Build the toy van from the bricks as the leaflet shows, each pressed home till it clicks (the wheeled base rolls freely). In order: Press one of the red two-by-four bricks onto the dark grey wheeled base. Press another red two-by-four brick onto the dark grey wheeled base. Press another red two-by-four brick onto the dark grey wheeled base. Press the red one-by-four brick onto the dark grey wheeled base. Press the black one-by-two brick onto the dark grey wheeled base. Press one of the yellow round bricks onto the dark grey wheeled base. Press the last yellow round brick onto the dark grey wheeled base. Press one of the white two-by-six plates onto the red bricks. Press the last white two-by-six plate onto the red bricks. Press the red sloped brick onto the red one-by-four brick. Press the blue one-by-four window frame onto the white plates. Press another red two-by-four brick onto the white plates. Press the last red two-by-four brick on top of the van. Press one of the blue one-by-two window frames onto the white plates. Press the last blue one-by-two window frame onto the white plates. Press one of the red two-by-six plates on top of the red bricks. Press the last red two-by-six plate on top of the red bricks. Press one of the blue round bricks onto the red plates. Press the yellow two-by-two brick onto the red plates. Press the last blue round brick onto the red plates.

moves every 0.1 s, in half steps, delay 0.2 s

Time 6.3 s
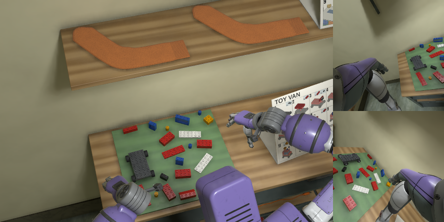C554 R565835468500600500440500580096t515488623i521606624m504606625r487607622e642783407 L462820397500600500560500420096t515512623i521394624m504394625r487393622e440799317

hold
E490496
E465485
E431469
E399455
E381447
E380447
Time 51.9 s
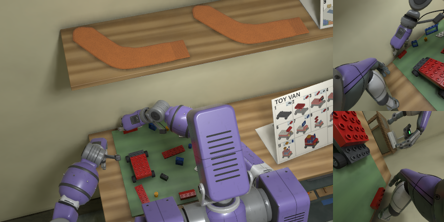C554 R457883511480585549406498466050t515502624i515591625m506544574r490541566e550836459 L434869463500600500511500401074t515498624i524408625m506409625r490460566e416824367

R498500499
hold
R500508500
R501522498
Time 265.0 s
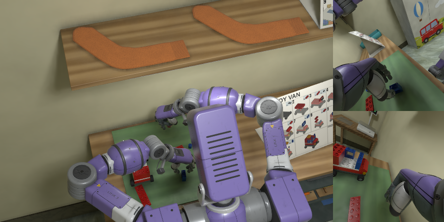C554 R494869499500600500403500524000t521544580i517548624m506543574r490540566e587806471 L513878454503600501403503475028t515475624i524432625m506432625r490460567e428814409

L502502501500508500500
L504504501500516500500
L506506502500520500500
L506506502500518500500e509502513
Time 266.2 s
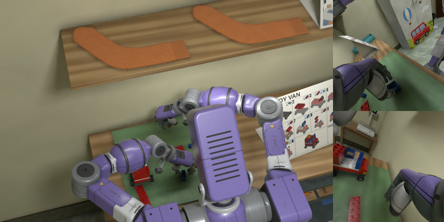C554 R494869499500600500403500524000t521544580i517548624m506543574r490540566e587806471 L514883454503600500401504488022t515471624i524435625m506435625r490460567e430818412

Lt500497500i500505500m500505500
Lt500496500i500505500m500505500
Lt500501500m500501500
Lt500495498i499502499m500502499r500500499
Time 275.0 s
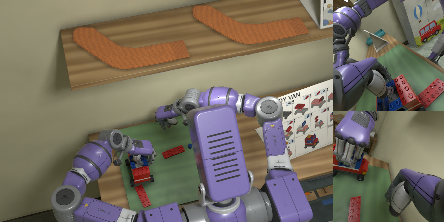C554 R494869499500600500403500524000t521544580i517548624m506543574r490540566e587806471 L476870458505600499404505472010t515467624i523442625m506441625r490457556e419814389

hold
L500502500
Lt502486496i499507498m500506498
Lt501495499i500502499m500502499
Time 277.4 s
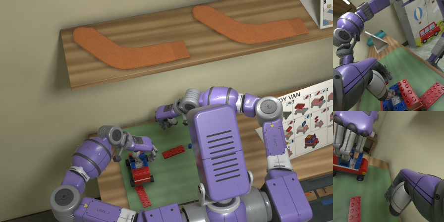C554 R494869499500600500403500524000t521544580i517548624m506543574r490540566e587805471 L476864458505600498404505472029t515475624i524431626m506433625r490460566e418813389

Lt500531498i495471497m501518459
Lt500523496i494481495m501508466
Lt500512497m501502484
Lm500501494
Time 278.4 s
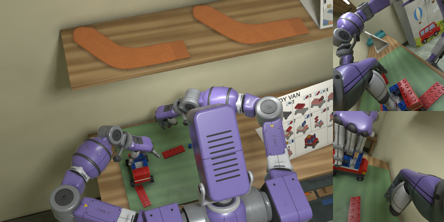C554 R494869499500600500403500524000t521544580i517548624m506543574r490540566e587805471 L476864458505600498404505472069t515512623i516399625m506457575r490460566e418813389

L497466451501492502500t500485500i500509500e486484446
L497492422501492502500t500488494e485494423
L497526414499492502500t500488486i500508490e485510408
L498554418500490500500t501489484i500510485
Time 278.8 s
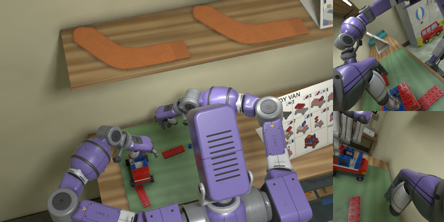C554 R494869499500600499403500524000t521544580i517548624m506543574r490540566e587806471 L475858451504600500405504468049t515497624i515409626m506457575r490460566e416810379

L497576430500490500500t501490488i501510483
L498588441499490502500t500495494i501508490
L499592458499492502500t500497498i501504496
L500590471499494502500t500498499i500499500
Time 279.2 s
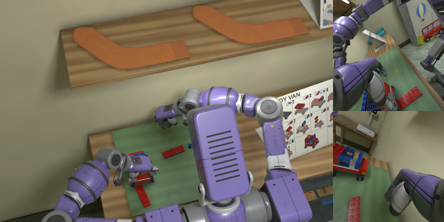C554 R494869499500600500403500524000t521544580i517548624m506543574r490540566e587806471 L475870435504600501408503462029t516483607i516422609m506457575r490460566e415815363

L501578484502496501500t500495499i500502499m500500498r500500499
L500558492502496501500t500499500i500502500m500500499r500499500
L501530498t501497500i501506499m500500498r500499499
L500510500t501494499i501508498m500500497r500500497
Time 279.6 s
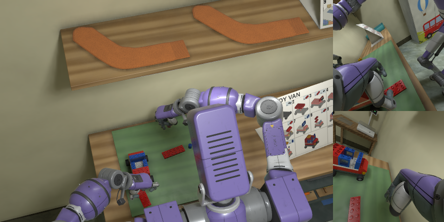C554 R494869499500600500403500524000t521544580i517548624m506543574r490540566e587806471 L475887430503600501409503458024t516479606i516424607m506457573r490460565e416818361

Lt500502500i500499500m500500501r500500501
hold
L499502502r500500502
L499516502
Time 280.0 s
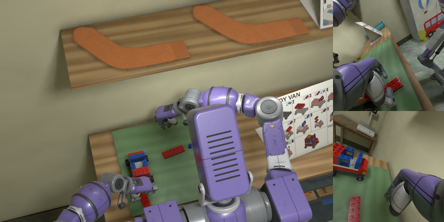C554 R494869499500600500403500524000t521544580i517548624m506543574r490540566e587806471 L475890430502600501410503457020t517478606i517429607m506457573r490460565e416818361

L499528502498502501500
L499526502
L499516502
hold
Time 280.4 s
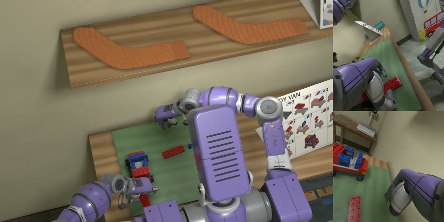C554 R494869499500600500403500524000t521544580i517548624m506543574r490540566e587806471 L475893430502600500409502458025t516481606i517426607m506457574r490460566e415820364

hold
Lt500499500i500502500
Lt501493501i501508501
Lt501489501i501511501
Li501507500
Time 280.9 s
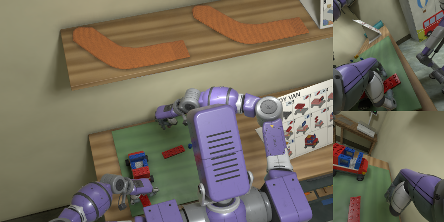C554 R494869499500600500403500524000t521544580i517548624m506543574r490540566e587806471 L475895430502600500409502458022t516479606i517428607m506457574r490460566e415820364

hold
Lt500502498i501503498
Lt500500497i501507496m500500497r500500497
Lt500497497i501508496
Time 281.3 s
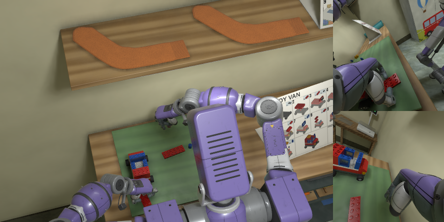C554 R494869499500600500403500524000t521544580i517548624m506543574r490540566e587806471 L475894430502600500409502458014t517474608i517432609m506457574r490460566e415820364

Li500506498m500500497r500500497
Lt500493498i501507498m500500497r500500497
Lm500500497
Lt500494497m500500497r500500497
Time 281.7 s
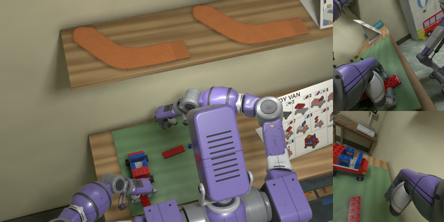C554 R494869499500600500403500524000t521544580i517548624m506543574r490540566e587806471 L475894430502600500409502458015t517476607i517433608m506457571r490459563e415820364

hold
L501500498m500500497r500499497
L501498496
L502496494m500500497r500499498
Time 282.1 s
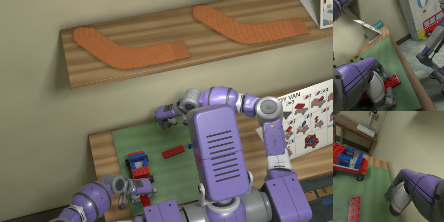C554 R494869499500600500403500524000t521544580i517548624m506543574r490540566e587806471 L475894430502600500409502458015t517475607i517433608m506456567r490459559e415820364

L503496488
L505494483i501509496m500499498r500499498
L506492479
L506486479
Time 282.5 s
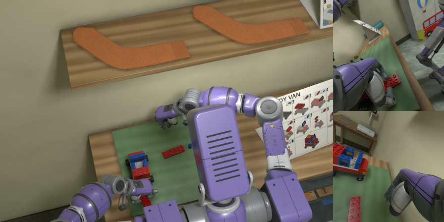C554 R494869499500600500403500524000t521544580i517548624m506543574r490540566e587806471 L475894428502600500409502458015t518475607i517433608m506456564r490458557e416819362

L504470487
L501448496
L499422502500502500500
L499404504498506499500
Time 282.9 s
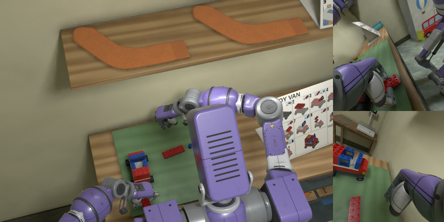C554 R494869499500600500403500524000t521544580i517548624m506543574r490540566e587806471 L476889425502600500409502458016t518475607i517433608m506455563r490457556e416818357

L497396512498508499500
L495398519498510501500
L489398530498510501500
Re499500502 L487402540498512501500e496472549
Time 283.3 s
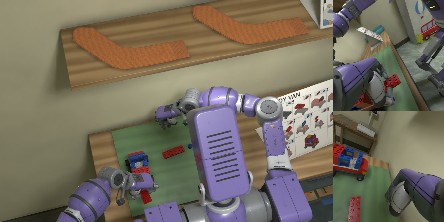C554 R494869499500600500403500524000t521544580i517548624m506543574r490540566e587806471 L475867427501600500407501462016t518475607i517433608m506455563r490457556e416815357

L482418557498510499500e498470566
Re502500501 L475434572498510501500e501470577
L473480580498510501500e505484578
L473520580498512501500e505496576
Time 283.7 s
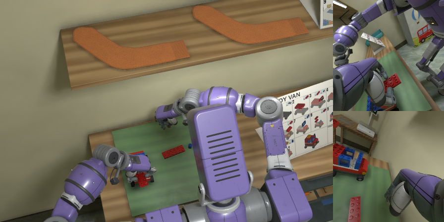C554 R494869499500600500403500524000t521544580i517548624m506543574r490540566e587806471 L471850438501600498405500470016t518475607i517433608m506455563r490457556e415809369

L478562562498510499500e508508560
L485586539499508502500
L491580516501504502500t499495497i502509496
L498560506
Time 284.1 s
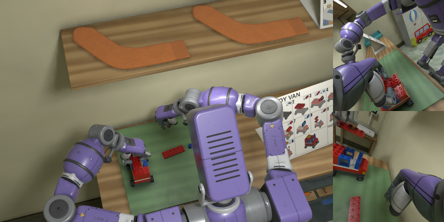C554 R494869499500600500403500524000t521544580i517548624m506543574r490540566e587806471 L467857450501600496403500476016t518475607i517433608m506455563r490457556e417810382

L499532502
L500512500500500500500
hold
hold
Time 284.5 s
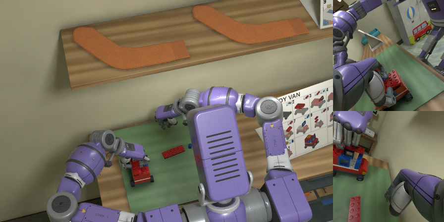C554 R494869499500600500403500524000t521544580i517548624m506543574r490540566e587806471 L467867452500600497403499477016t517475607i518433608m506455563r490457556e417813383

L502506501501498496500
L501512502500496494500
L499514502499496496500
L500510500
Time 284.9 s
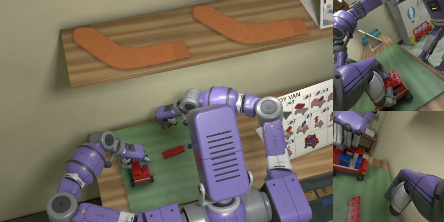C554 R494869499500600500403500524000t521544580i517548624m506543574r490540566e587806471 L467868452502600497403501476016t517475607i518433608m506455563r490457556e417814383

hold
hold
hold
hold
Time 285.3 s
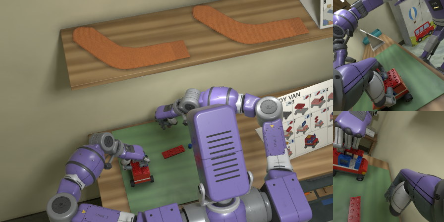C554 R494869499500600500403500524000t521544580i517548624m506543574r490540566e587806471 L467870452503600497403502475016t517475607i518433608m506455563r490457556e417814382

Ri500501500
Rt500500507i499509502m500500504
Rt498492529i499526505m499505523
Rt496468543i500544504m499528544
Rt495450534i504545500m500552544
Rt497455515i505533496m501555526
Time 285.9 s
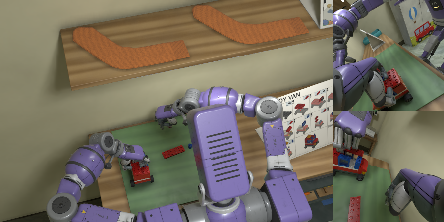C554 R494869499500600500403500524027t518527618i517580629m504557610r490540566e587806471 L467870452503600497403502475016t517475607i518433608m506455563r490457556e417814382

Rt498472500i503519496m501533508
Ri504508498m501517500
Ri503503499
Rt500498499
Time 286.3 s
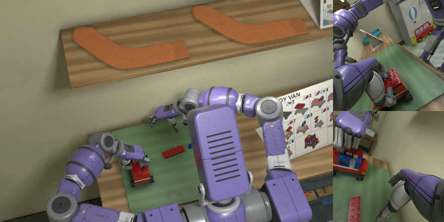C554 R494869499500600500403500524096t515490624i521604625m506602626r490540566e587806471 L467870452503600497403502475016t517475607i518433608m506455563r490457556e417814382

Lt500496498i501507497
Lt500499499i500502499
Lt500501500i500499500
Lt500502500
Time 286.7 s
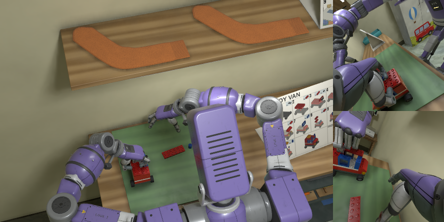C554 R494869499500600500403500524096t515488623i524606624m506607626r490540566e587806471 L467870452503600497403502475016t517475607i518433608m506455563r490457556e417814382

Lt500503500i500498500
Lt500503500i500496500m500500501r500500501
Lt499505500i499493500m500501505r500502505
Lt499503500m500502507r500503506
Lm500501507r500502506
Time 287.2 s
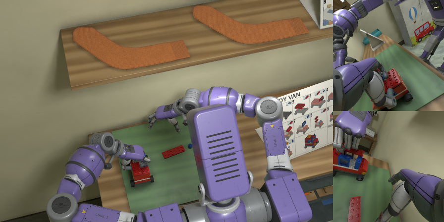C554 R494869499500600500403500524096t515488623i524606624m506607626r490540566e587806471 L467870452503600497403502475022t517479607i518429608m506456565r490458557e417814382

Lm500500506r500500505
R499500498500502500500t500509502i500494501m500497500 Li500500499r500500504
R488496482502512501500t500514502i500488501m500491500
R478492467501524502500t500517502i500486501m500488500e481450493
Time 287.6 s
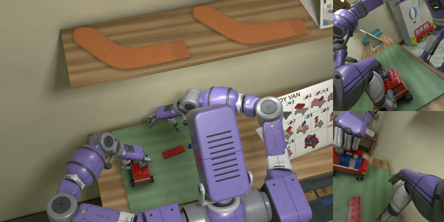C554 R494869499500600499403500525096t515489623i524604625m506606626r490540566e587806471 L467870452503600497403502475025t516481607i517425608m506457573r490460564e417814382

R471488454501534502500t500512500i500488500m500489500e474438488 L500500500m500500501
R471486450501536502500t500510500i500489500m500489500 L500498500
R469488449501538502500t500511500i500489500m500489500 L500490500
R470486452499538502500t500512500i500488500m500488500 L500478500
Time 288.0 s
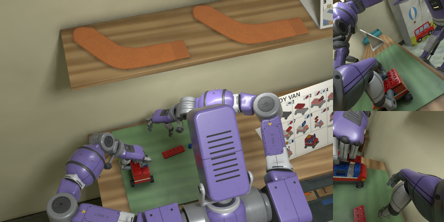C554 R489867490499600501410498544067t515507625i524587625m506592626r490540566e582795469 L467870452503600497403502475025t516481607i517425607m506457574r490460565e417814383

R470486452499538502500t500504500i500495500m500488500 L493470502500496500500
R469484449501538502500t500502500i500495500m500495500e451474484 L484468506500490500500
R468486451501538502500t500502500m500494500e443478482 L464484510500482500500
R469486449501536502500t500508499i500495500m500496499r500500499e443480480 L447502518502472501500
